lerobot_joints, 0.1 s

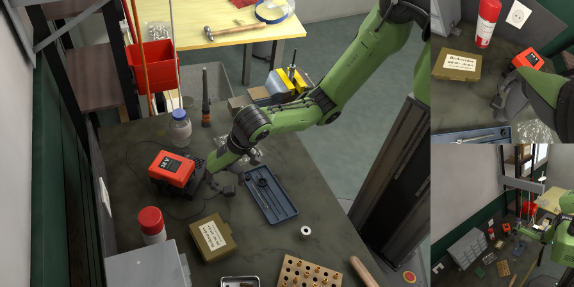R joints 12 13 105 -98 38, 487 -250 843, -18 18 -97, 76 -60 -25, 52, tips 15 13 124, 23 80 125, 6 80 125, -10 40 66. Torso joints 734. Camera 852 206 1678, -38 -54 -75, -81 58 0
{"j1.pos": 11.6, "j2.pos": 12.6, "j3.pos": 104.9, "j4.pos": -97.9, "j5.pos": 38.2, "grip.pos": 54, "thumb_x.pos": 15.1, "thumb_y.pos": 13.3, "thumb_z.pos": 124.2, "index_x.pos": 23.5, "index_y.pos": 80.1, "index_z.pos": 125.3, "middle_x.pos": 6.4, "middle_y.pos": 80.1, "middle_z.pos": 125.1, "ring_x.pos": -10.0, "ring_y.pos": 40.0, "ring_z.pos": 66.0, "t1.pos": 734.5}

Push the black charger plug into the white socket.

{"j1.pos": 11.7, "j2.pos": 12.6, "j3.pos": 104.9, "j4.pos": -98.1, "j5.pos": 38.2, "grip.pos": 54, "thumb_x.pos": 15.1, "thumb_y.pos": 13.9, "thumb_z.pos": 124.2, "index_x.pos": 23.5, "index_y.pos": 80.0, "index_z.pos": 125.3, "middle_x.pos": 6.3, "middle_y.pos": 80.3, "middle_z.pos": 125.2, "ring_x.pos": -10.0, "ring_y.pos": 40.0, "ring_z.pos": 66.4, "t1.pos": 729.7}
